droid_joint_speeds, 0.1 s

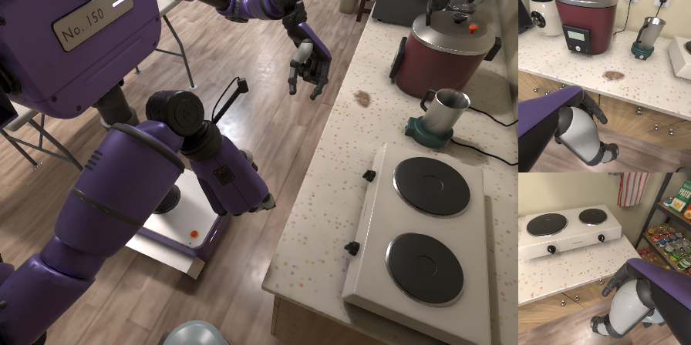R joints 73 41 -67 129 -124 96 -51, 649 -129 946, 1 55 -83, 73 -57 -37, 41, tips 26 34 218, 27 125 220, 11 76 129, -18 70 116, -37 68 104. L joints 19 54 -9 131 57 -88 89, 625 372 891, 1 -63 -78, -77 -50 39, 40, tips 27 -34 218, 27 -125 220, 11 -76 130, -17 -70 116, -37 -68 104. Torso joints 413. Camera 830 -539 1604, -24 54 -80, 92 39 -2

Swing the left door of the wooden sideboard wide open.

[-0.44, 0.13, -0.03, 0.11, -0.36, -0.26, 0.64, 0.81, 0.004, 0.094, -0.010, 0.018, -0.062, -0.010, 0.001, -0.002, -0.031, 0.001, -0.003, -0.041, 0.004, 0.010, -0.027, -0.09, -0.33, -0.11, -0.06, -0.19, -0.06, 0.62, 0.82, 0.000, -0.095, -0.010, 0.000, 0.063, -0.010, 0.001, 0.002, -0.041, 0.001, -0.009, -0.038, 0.005, -0.014, -0.030, 0.000]
